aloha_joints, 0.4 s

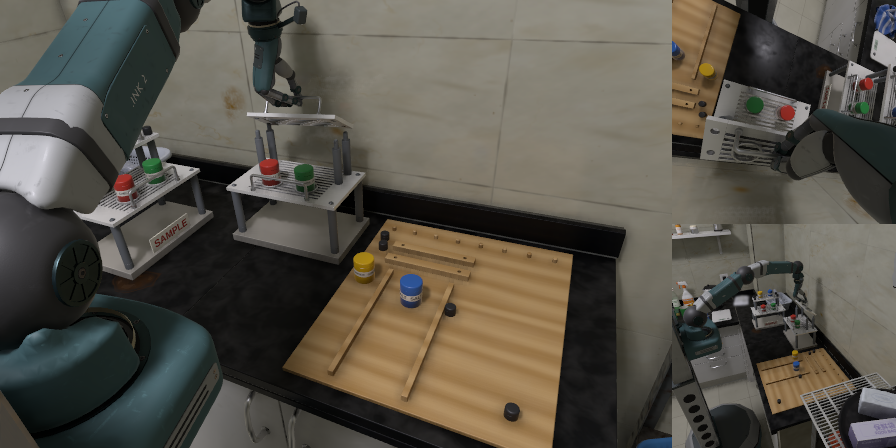R joints -5 57 42 74 -134, 762 27 302, 54 -39 -74, -53 53 -66, 0, tips 15 40 124, 24 49 125, 7 48 126. Torso joints 712. Base. Camera -147 -313 601, 81 24 -53, 25 -97 -6
[-0.087, 0.999, 0.734, 1.290, -2.336, 0.00, 0.015, 0.040, 0.124, 0.024, 0.049, 0.125, 0.007, 0.048, 0.126, 0.712, 0.000, 0.000, 0.000]

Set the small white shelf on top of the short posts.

[-0.081, 1.093, 0.564, 1.438, -2.351, 0.00, 0.016, 0.045, 0.122, 0.023, 0.045, 0.124, 0.006, 0.047, 0.124, 0.712, 0.000, 0.000, 0.000]
